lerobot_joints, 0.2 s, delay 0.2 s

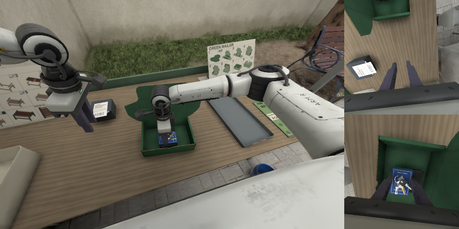R joints 81 22 -99 97 -100 79 -7, 429 -60 55, 0 0 -100, 99 -12 0, 57. L joints 121 33 -121 104 -73 82 -35, 452 200 225, 2 17 -98, -99 11 0, 30. Torso joints 381. Base. Camera 144 -20 566, 62 -17 -77, -26 -96 0
{"right_j1.pos": 80.7, "right_j2.pos": 22.5, "right_j3.pos": -98.8, "right_j4.pos": 96.9, "right_j5.pos": -100.0, "right_j6.pos": 78.7, "right_j7.pos": -6.9, "right_grip.pos": 44, "left_j1.pos": 121.4, "left_j2.pos": 33.1, "left_j3.pos": -120.6, "left_j4.pos": 103.5, "left_j5.pos": -72.7, "left_j6.pos": 81.5, "left_j7.pos": -35.1, "left_grip.pos": 23, "t1.pos": 381.5, "forward.pos": 0.0, "left.pos": 0.0, "turn_left.pos": 0.0}

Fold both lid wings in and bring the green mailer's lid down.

{"right_j1.pos": 84.9, "right_j2.pos": 23.7, "right_j3.pos": -96.1, "right_j4.pos": 101.3, "right_j5.pos": -96.1, "right_j6.pos": 83.5, "right_j7.pos": -5.0, "right_grip.pos": 41, "left_j1.pos": 121.4, "left_j2.pos": 32.7, "left_j3.pos": -120.4, "left_j4.pos": 102.6, "left_j5.pos": -72.4, "left_j6.pos": 81.9, "left_j7.pos": -35.3, "left_grip.pos": 23, "t1.pos": 381.6, "forward.pos": 0.2, "left.pos": 0.1, "turn_left.pos": 0.0}
